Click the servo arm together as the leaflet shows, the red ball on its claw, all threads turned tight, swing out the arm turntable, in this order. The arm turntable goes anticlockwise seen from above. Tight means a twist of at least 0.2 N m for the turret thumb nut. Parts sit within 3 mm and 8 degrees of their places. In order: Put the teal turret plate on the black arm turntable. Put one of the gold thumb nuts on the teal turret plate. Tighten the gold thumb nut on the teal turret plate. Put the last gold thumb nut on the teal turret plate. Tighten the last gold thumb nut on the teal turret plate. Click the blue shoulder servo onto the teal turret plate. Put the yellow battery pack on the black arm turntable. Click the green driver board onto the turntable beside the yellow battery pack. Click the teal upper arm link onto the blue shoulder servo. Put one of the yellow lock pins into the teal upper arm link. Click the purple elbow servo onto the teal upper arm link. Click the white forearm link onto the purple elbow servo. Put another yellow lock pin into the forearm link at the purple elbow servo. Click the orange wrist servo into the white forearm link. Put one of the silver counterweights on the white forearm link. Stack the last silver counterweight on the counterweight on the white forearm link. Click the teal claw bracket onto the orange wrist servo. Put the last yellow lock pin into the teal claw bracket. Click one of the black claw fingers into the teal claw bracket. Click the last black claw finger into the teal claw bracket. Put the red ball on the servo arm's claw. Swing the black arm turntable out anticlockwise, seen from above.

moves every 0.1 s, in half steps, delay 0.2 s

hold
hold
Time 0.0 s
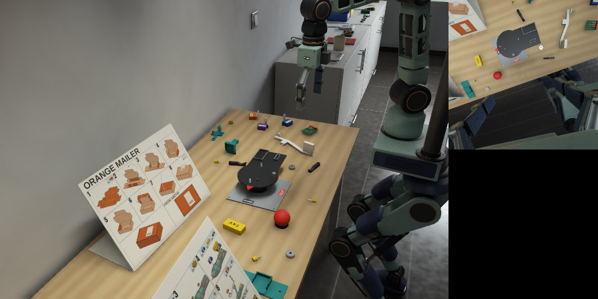C530 R558622532499600500551500586138e640547566

hold
hold
Re496500509
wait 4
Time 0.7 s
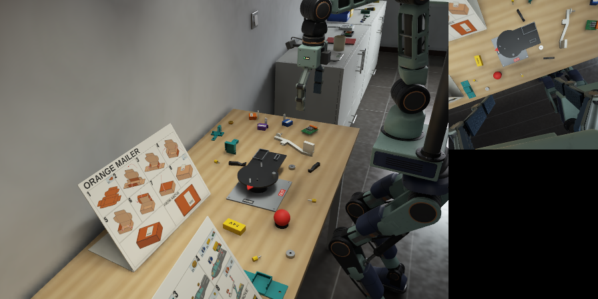C530 R558622533499600500551500586138e639547567

hold
hold
B503505502
B506511504
B510518507
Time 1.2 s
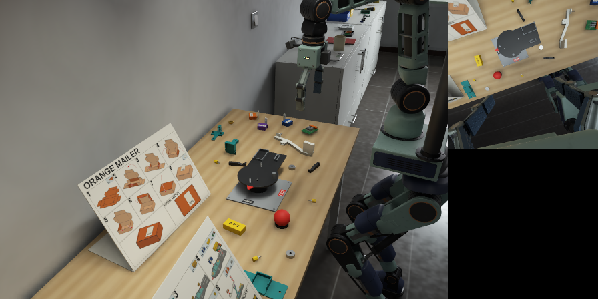C530 R558622532499600500551500586138e639547567

B513524509
B516529511
B517532512
B518533513
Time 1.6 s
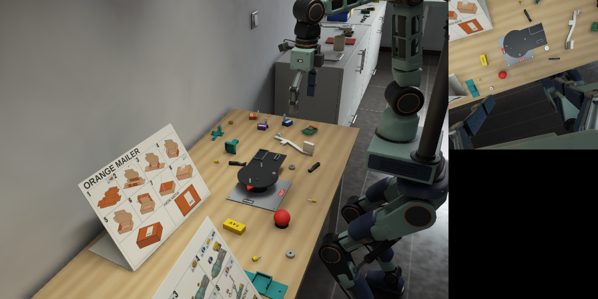C530 R552621526499600500549501587138e632547563

B518534513
B518533513
B517530512
B515526510
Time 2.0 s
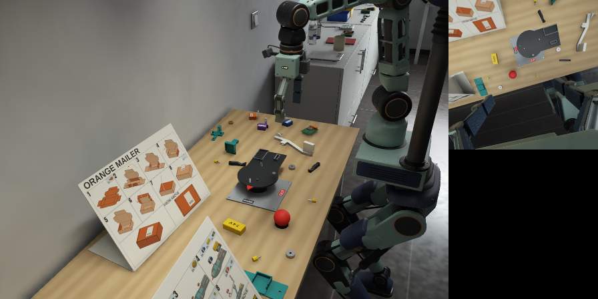C530 R538622512499600500545500589138e618547553

B512521508
B508515506
B504509504
hold
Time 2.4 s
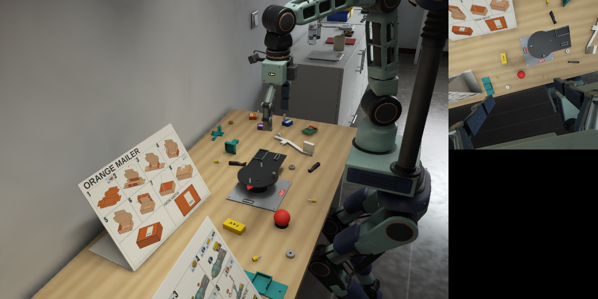C530 R529622502500600500543500590138e607547545

hold
hold
hold
hold
